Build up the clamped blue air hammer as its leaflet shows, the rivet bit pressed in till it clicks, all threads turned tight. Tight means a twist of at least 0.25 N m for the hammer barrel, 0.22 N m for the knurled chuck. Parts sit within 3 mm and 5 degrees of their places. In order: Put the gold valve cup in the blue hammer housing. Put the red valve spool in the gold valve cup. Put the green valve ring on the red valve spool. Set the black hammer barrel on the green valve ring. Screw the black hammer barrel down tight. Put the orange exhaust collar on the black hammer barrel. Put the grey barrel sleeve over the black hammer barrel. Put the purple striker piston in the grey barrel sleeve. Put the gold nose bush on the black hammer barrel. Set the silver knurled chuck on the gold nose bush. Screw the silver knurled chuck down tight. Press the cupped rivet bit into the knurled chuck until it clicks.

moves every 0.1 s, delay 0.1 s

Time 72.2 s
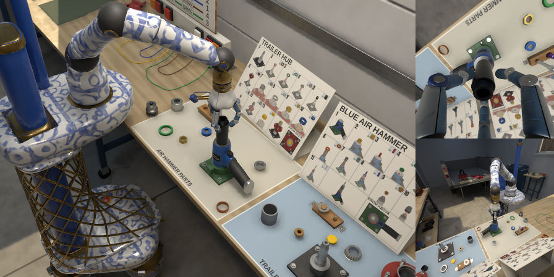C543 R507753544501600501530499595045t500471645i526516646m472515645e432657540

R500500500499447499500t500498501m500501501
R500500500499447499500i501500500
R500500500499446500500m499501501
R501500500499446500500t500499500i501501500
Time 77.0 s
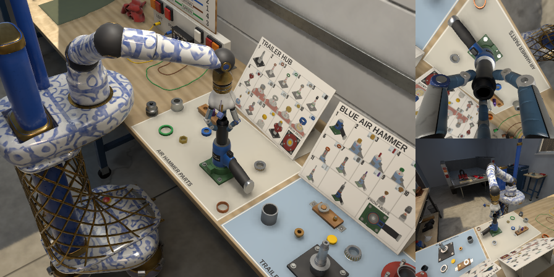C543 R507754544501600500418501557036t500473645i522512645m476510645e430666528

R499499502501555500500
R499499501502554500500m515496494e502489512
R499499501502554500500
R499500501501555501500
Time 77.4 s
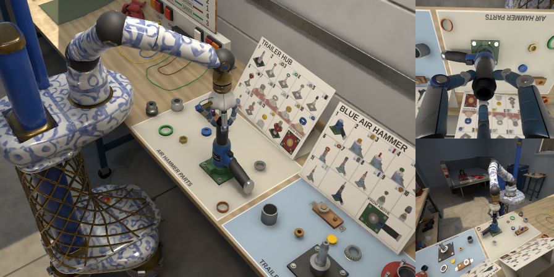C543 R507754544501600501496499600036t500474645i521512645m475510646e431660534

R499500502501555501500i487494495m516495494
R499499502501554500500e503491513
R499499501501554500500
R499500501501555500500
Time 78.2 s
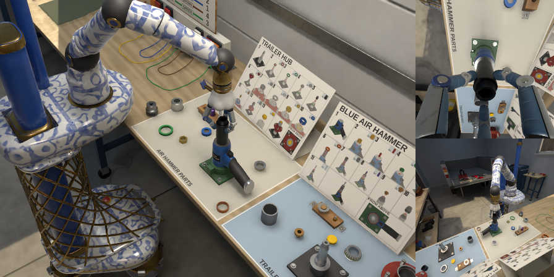C543 R507754544501600500598498520036t500476644i522513646m475512646e435653546

hold
Rt500504499i492496497m508496497
Rt500501500i499500500m500499500
Rt500499500i501500500m499500500
R499500501500495500500t500498500i501501500m499501500
R500500501499476500500t500497500i502501500m499501500
R500500500499456500500t500497500i503501500m499501500e497507487
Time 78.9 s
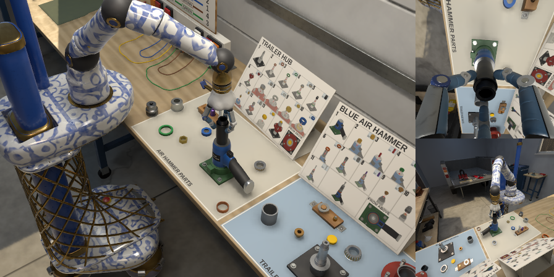C543 R507754544502600501598498521039t500474645i523514646m473513646e434653546

R500500499499448500500m499501500
R500499500499446500500
R500499501499446500500t500498501i502501500m500501500e496510484
R500500500499446500500t500497501i503502500m500502500
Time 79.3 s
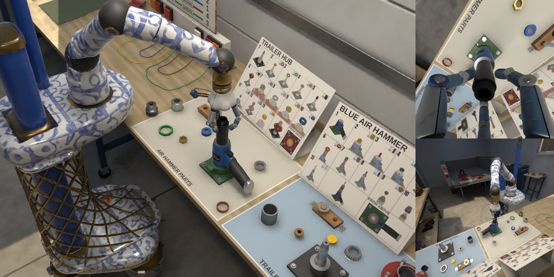C543 R507754544501600501558499582044t500471645i526515646m472514646e433656541

R500500499499447499500t500497501
R500500500499447499500
R500500500499446500500m499501500e497513484
R500500500499446500500t500498500
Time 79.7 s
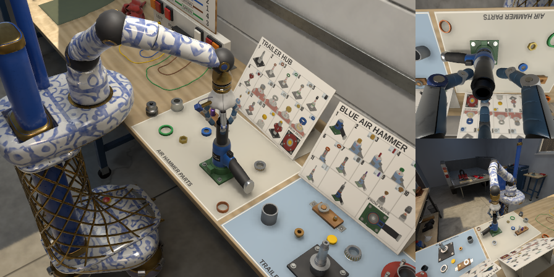C543 R507754544501600501489500599048t500469646i528517646m472516646e431661534

R500500500499447500500
R500500500499447499500
R500500500499446499500e497515486
R500500500499446500500
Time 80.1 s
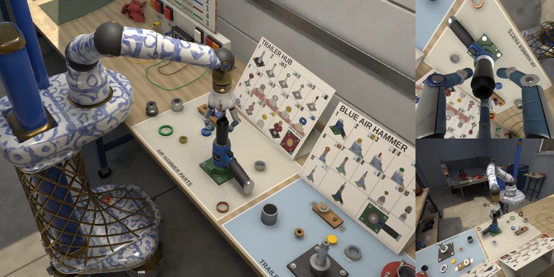C543 R507754544501600501414501551051t500466646i529517646m471517646e430666528

R500500500499447500500
R500500500499446499500
R500500500499446499500e499515489
R500500500499446500500
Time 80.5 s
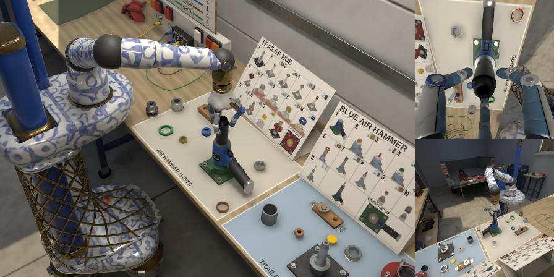C543 R507754544501600501402501481051t500466646i529517646m471517646e430673523

R500500500498447500500
R500500500499446499500e499515492
R500500500499446500500
R500500499499447500500
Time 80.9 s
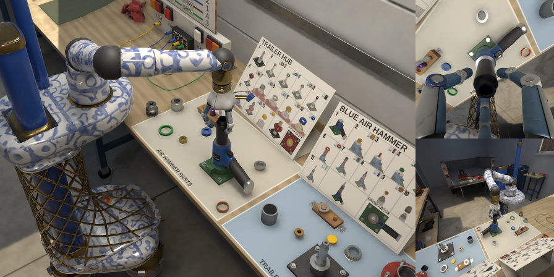C543 R507754544501600501457501410051t500466646i529517646m471517646e429679519

R500500500499446500500e500514493
R500500500499446500500
R500500500499447500500
R500500501499447499500
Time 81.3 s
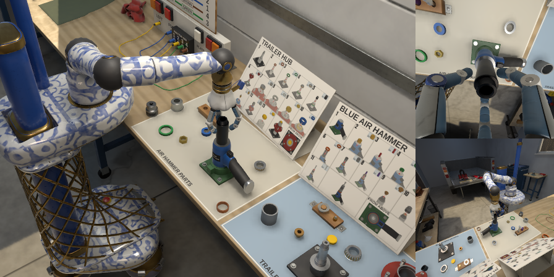C543 R507754544501600501538500407051t500466646i529517646m471517646e430685516

R500500501499446499500e501513496
R500500500498446500500t500501500i499499500m502499500
R500500500499446500500t500507500i494496500m507496500
R500500500499450500500t500511500i491494500m510494500e501511497
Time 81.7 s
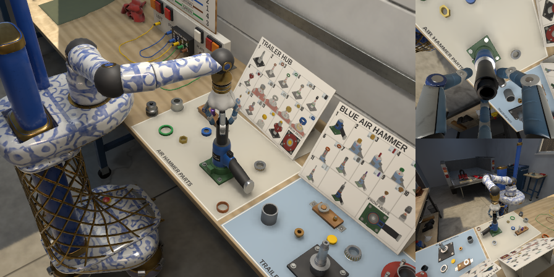C543 R507754544501600500594499465051t500466646i529517646m471517646e430690514

R500500500499470500500t500508501i494496501m506497500
R500500500499490500500t500500499i497498499m505498498
Rt500502497i491495495m511496495
R500501501500504500500t500508495i485491491m517492491
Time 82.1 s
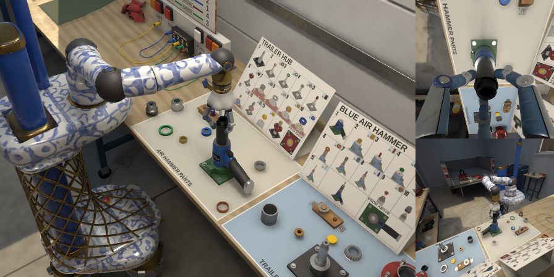C543 R507754544501600500599499512039t500475647i524514647m475512647e430692514

R500500501501524500500t500509496i484491492m518492492
R499499501501544500500
R499499501501553501500m516493493
R499499501502554500500e499491502
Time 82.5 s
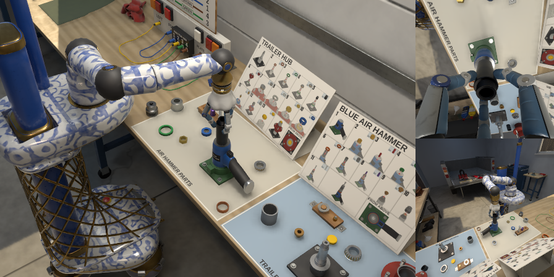C543 R507754544501600500597499478036t500476644i524512645m476511646e430690514

R499499500502554500500i484493493
R499499500501555500500
R499499500501555500500i483494493e499489504
R499499500501555500500
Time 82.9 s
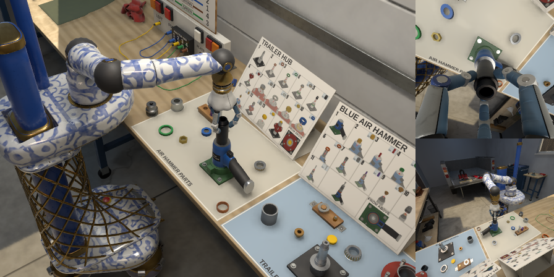C543 R507754544501600500550500413036t500476644i525512645m477512645e430685516

R499499500501555500500i482495493m514493494
R499499500501555500500
R499499499502554500500
R499499499502555500500e499488506
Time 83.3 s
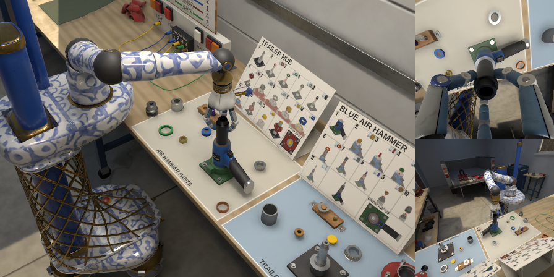C543 R507754544501600500470500405036t500475644i525512646m477511645e430680518

R498499500501555501500
R498499500501555501500
R498499500501555500500i482497494e499487508
R498499500501554500500
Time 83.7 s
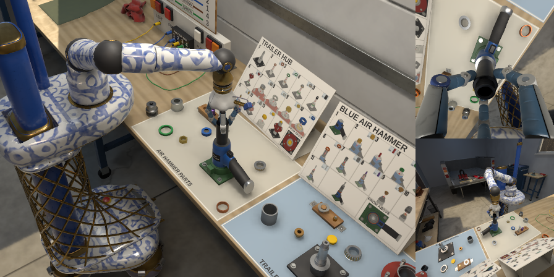C543 R508754544501600500409501458036t500474645i525511645m477510645e430674522

R498499500501555500500
R498499500501555500500
R498499501502555500500
R498499501502555501500e501488510
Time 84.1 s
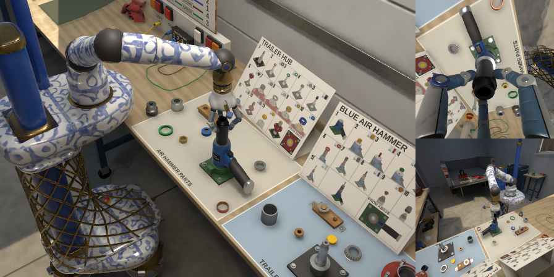C543 R508754544502600500408501538036t500474645i523511645m476509645e430668527

R498499501502554501500
R498499501501554500500
R498499501501555500500
R498500502501555501500t500510496i486497494m517496493
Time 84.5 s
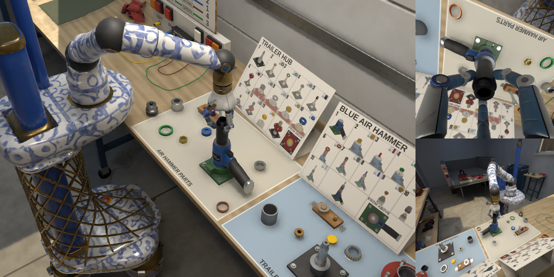C543 R508754544501600500465500594036t500474645i522512645m475509646e431662532

R498500502501555501500e503490514
R499499502501555500500
R499499502501554500500i488495495m519497493
R499500502501554500500
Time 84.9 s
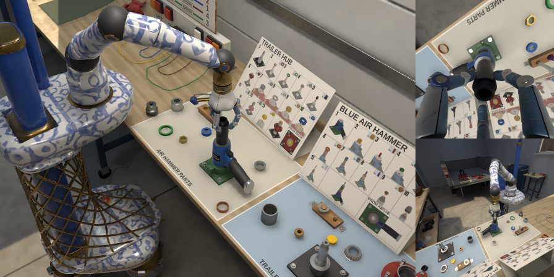C543 R507754544501600500546499589036t500475644i521513645m474509646e433658539

R499500502502555500500
R499499502502551500500e503494512
R499499502501532500500
Rt500507497i486493494
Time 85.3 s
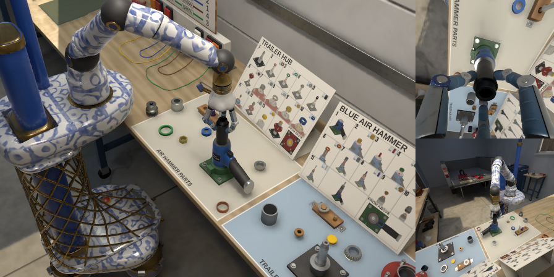C543 R507754544501600501596499528036t500476644i522514645m475511646e434654545

R500500501500502500500
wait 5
Rt500506498i488495495m515495494
Rt500503499i495498498m507498498
Rt500499500i501500500m499500500
R499499502500496501500t500499500i501500500m499501500
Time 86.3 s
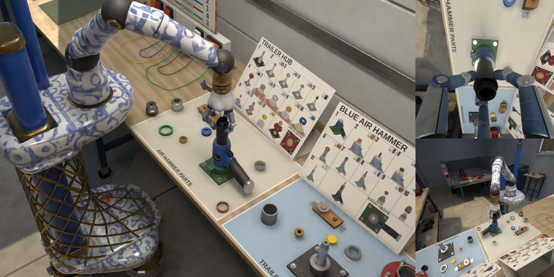C543 R507754544502600500598498519036t500476644i523514645m475511646e434654546

R500499502500478500500t500498500i501501500m499501500
R500500501500459500500t500498500i502501500m500501500
R500500500499450500500t500498500m500501500
R500500500499449500500
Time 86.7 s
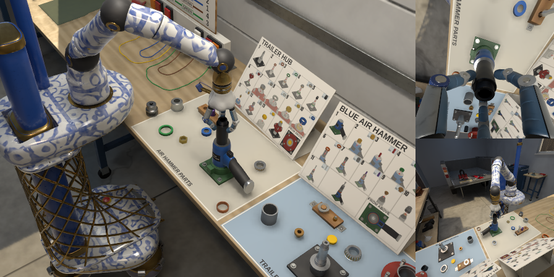C543 R507754544501600501587499549041t500473644i524514645m472512646e434655543

R500500500499449500500t500499500e495509484
R500500499499450499500
R500500499499450499500
R500500500499449500500
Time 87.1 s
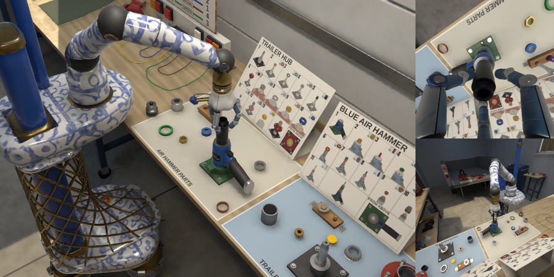C543 R507754544501600501527499596044t500471644i525515646m472513646e432659537

R500500501499449500500i502501500m500501500e497513485
R500499500499449500500
R500499500499450500500i501501500
R500500501499450499500
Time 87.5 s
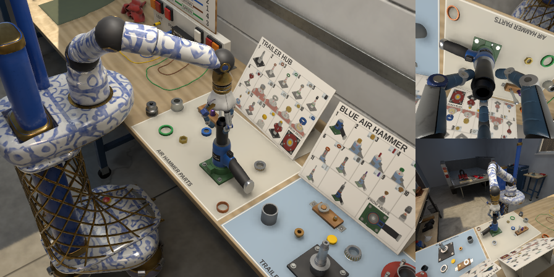C543 R507754544501600500451500587045t500471645i527516646m472514646e431664531

R500501500499450499500t500501500
R500500500499450500500e498515487
R500500501499449500500
R500500500499449500500t500502500
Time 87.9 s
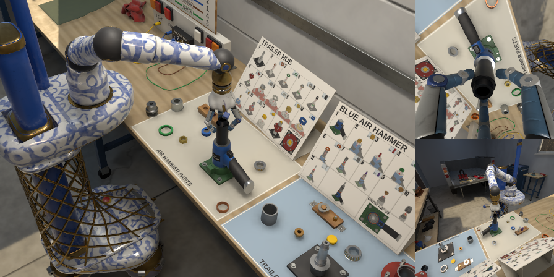C543 R507754544501600500404501528046t500470645i527516646m472514646e430669526

R499500500499450500500
R499500500499450500500e498514490
R500500500499449499500
R500500500499449499500
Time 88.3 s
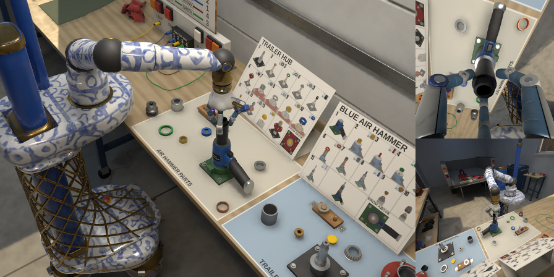C543 R507754544501600500412501452046t500471645i527516646m472514646e430675521

R500500500499449500500
R500500500499450500500t500497501i500499501m503501500e501514493
R500500500499450500500i495496501m508498500
R500500500499453500500t500498501i499499501m502501500
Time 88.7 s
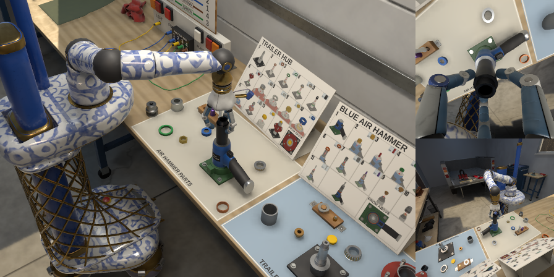C543 R507754544501600501471501404045t500471645i527516646m472514646e430681518

R500500500499471500500t500506498i493496497m508496497
R499500500500490500500t500516495i483489491m516491492
Rt500523491i473484484m526485485
Rt500520491i472483483m525486485
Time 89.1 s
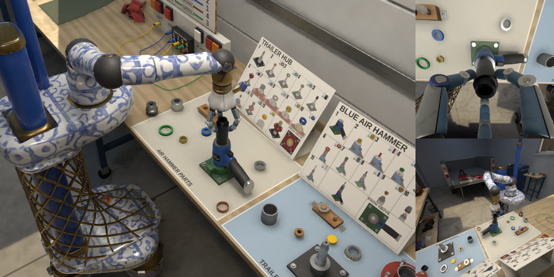C543 R507754544501600501517500401037t500474645i524515646m479512645e430684517

R500499501
hold
R500499501500504500500
R500499501500521500500e500497501
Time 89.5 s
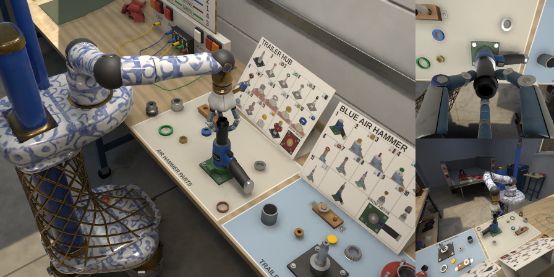C543 R507754544501600501516501401035t500475644i524514645m480512644e430684517

R500499501500539500500
R500499500501547500500
R500499500501549500500
R500499500501549500500
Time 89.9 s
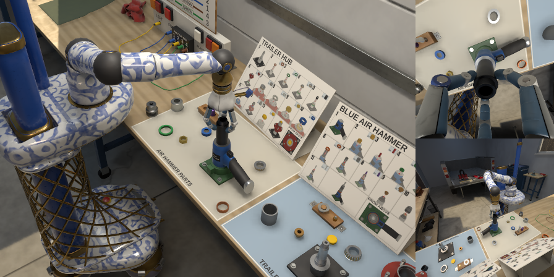C543 R507754544501600501467501405035t500475644i524514645m480512644e430680518

R499499500501549500500i473485485e500489506
R499499500501548500500
R499499500501548501500
R499499500501549501500
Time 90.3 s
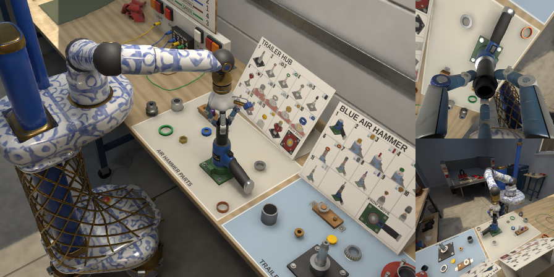C543 R507755544501600501412501453035t500475645i524514645m480511644e430675521

R499499500501549500500
R498499499501549500500e500489508
R498499499501548500500
R498499500501548501500
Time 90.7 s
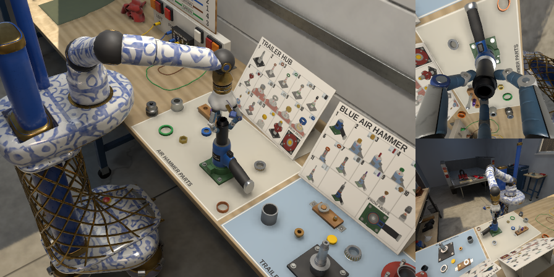C543 R508755544501600500403501526035t500474645i523514645m479511644e430669525

R498499500501549501500t500521491i475485486m526489486
R498499500501549500500
R498499500501547500500e501491509
R497499500501538501500
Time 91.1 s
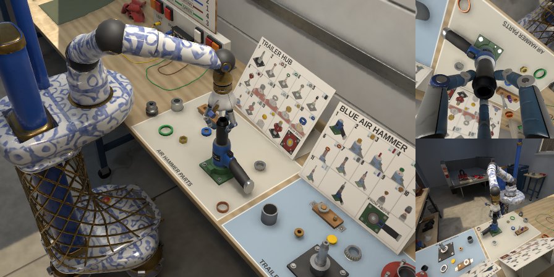C543 R508755544501600500439501579035t500474645i522514645m478510645e431664531

R497499500501529501500
R497500500501526500500
R496500501501524500500
R496500501501518501500
